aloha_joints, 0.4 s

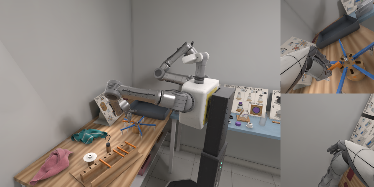R joints 90 10 47 131 -54 -98 65, 440 -541 653, 95 -30 8, -24 -88 -42, 104, tips 9 -10 133, 25 112 135, 7 113 135, -11 113 131. L joints 93 55 -127 102 -38 -1 133, 590 113 106, 5 -5 -100, -53 84 -7, 4, tips 17 -40 134, 26 -60 136, 6 -59 135, -11 -46 60. Torso joints 775. Base. Camera -325 1138 893, 57 -74 -36, -79 -61 0
[1.622, 0.967, -2.219, 1.788, -0.671, -0.025, 2.318, 0.03, 0.017, -0.040, 0.134, 0.026, -0.060, 0.136, 0.006, -0.059, 0.135, -0.011, -0.046, 0.060, 1.569, 0.175, 0.826, 2.287, -0.946, -1.709, 1.132, 1.00, 0.009, -0.010, 0.133, 0.025, 0.112, 0.135, 0.007, 0.113, 0.135, -0.011, 0.113, 0.131, 0.775, 0.000, 0.000, 0.000]

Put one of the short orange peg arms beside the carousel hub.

[1.583, 0.956, -2.200, 1.766, -0.683, -0.027, 2.292, 0.01, 0.016, -0.052, 0.130, 0.024, -0.053, 0.133, 0.006, -0.053, 0.132, -0.011, -0.046, 0.060, 1.569, 0.175, 0.826, 2.287, -0.946, -1.709, 1.132, 1.00, 0.009, -0.010, 0.133, 0.025, 0.112, 0.135, 0.007, 0.113, 0.135, -0.011, 0.113, 0.131, 0.775, 0.000, 0.000, 0.000]
